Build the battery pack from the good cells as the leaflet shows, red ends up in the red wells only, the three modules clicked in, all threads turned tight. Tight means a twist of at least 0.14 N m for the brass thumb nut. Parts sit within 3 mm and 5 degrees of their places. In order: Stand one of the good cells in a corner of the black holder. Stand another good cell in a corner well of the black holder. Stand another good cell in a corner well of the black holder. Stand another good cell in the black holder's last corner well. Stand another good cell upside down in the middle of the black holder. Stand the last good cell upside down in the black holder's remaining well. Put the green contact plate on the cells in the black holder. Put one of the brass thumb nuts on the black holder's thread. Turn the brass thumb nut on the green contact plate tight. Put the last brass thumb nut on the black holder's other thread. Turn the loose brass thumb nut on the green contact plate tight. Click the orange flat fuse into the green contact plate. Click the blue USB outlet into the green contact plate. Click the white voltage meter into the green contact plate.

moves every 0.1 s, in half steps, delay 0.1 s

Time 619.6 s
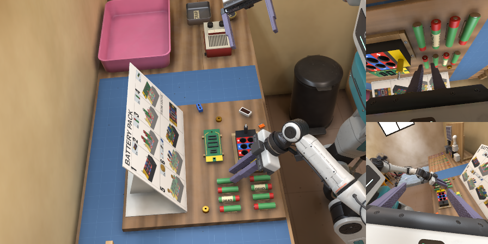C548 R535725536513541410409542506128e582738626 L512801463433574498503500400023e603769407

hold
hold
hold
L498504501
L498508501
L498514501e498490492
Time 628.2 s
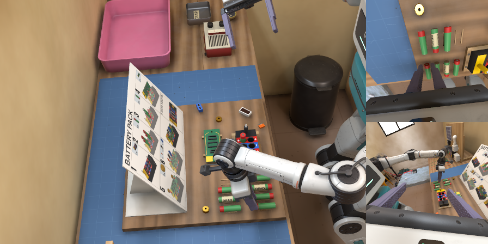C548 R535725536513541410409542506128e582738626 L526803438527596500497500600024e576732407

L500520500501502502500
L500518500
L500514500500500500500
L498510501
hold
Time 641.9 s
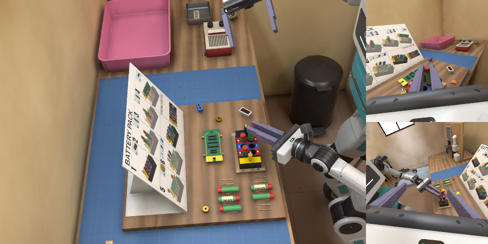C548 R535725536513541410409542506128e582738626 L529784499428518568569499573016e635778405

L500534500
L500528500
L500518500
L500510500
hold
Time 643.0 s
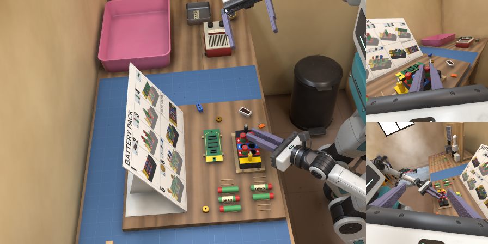C548 R535725536513541410409542506128e582738626 L529792499428518568569499573016e635777405

hold
hold
L500496500
L500488500
L500474496499498498500
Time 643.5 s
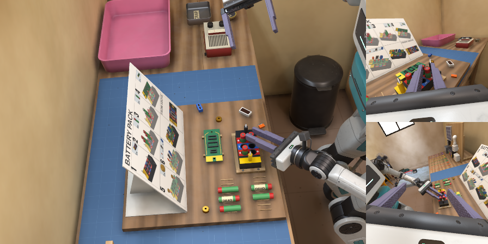C548 R535725536513541410409542506128e582738626 L529791499428518568569499573024e635777405

L503456489497494495500
L494446471491488489500e514516522
L481452446483476480500e496520528
L466470418476464468500e465524535
L452494391471454457500e423518535
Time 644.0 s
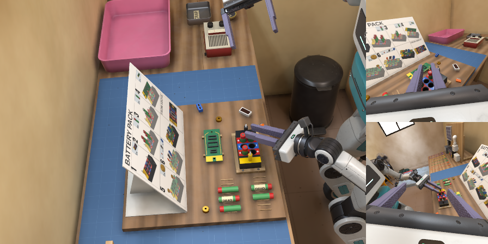C548 R535725536513541410409542506128e582738626 L527780490423533555558499582024e637781409

L465514378473448448500
L504526373477446444500
L544540381483450445500e444476485
L567562398489456451500e478456445
L568576420494464459500e506448426
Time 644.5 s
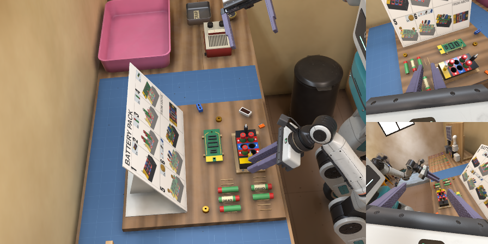C548 R535725536513541410409542506128e582738626 L528786458435575510514499599024e618781413

L560572445497474472500e524464448
L544556468498486482500
L523536488499494491500
L507518496
L502506499
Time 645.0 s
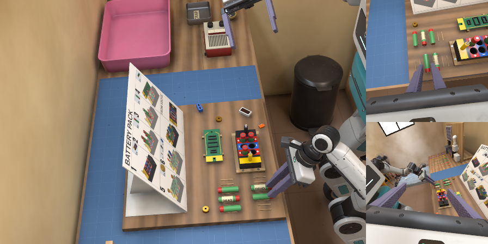C548 R535725536513541410409542506128e582738626 L539801447450586499497500600024e624773402

hold
hold
L498504501
L498510501
L499516503
L501518502
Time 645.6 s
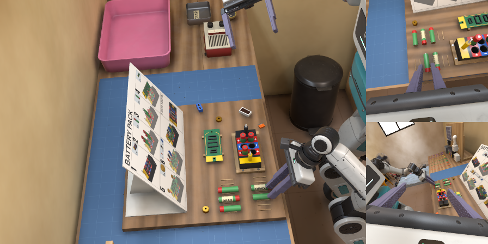C548 R535725536513541410409542506128e582738626 L539802447450586498497500600024e624774402

L500520500
L500520500
L500514500
L500508500
L500504500
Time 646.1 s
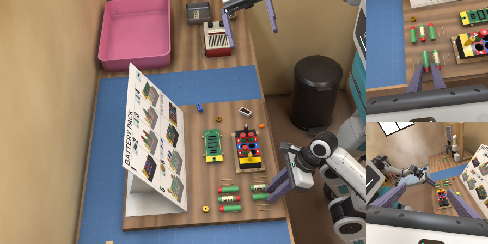C548 R535725536513541410409542506128e582738626 L539807447450586498497500600024e627774402

hold
hold
L500500500500500500475
hold
hold
hold
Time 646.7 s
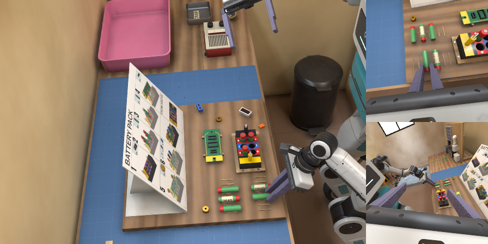C548 R535725536513541410409542506128e582738626 L539807447450586499497500600017e627774402

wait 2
L500496500
L500488500
L499476503496510500500
L498464508489524502500
L495456515480542505500
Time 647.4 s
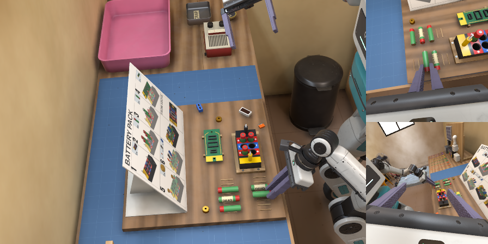C548 R535725536513541410409542506128e582738626 L539804448449586499503503600016e626773401

L491452524470562512500
L490456530463578516500
L490462534457586517500
L490466534455588518500
L490468534454588521500
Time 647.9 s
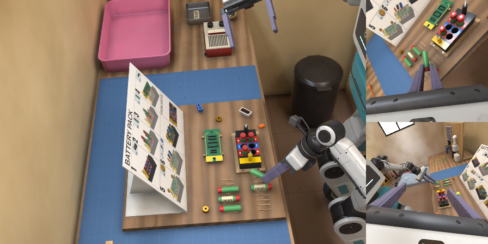C548 R535725536513541410409542506128e582738626 L537792455441580507560538570016e619763393

L491470536452588525500
L491472536451586528500
L491474536450584529500
L491476536449582531500
L491478536449582536500
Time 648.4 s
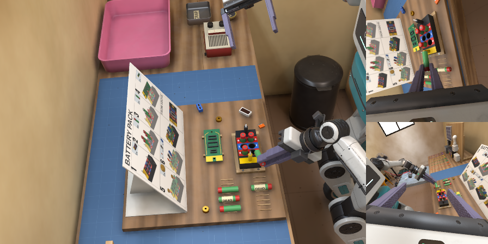C548 R535725536513541410409542506128e582738626 L534784465434572523570569484016e617751386

L491478536449580539500
L491478536450578540500
L492480537449578543500
L494484536449576548500
L494486536449574550500
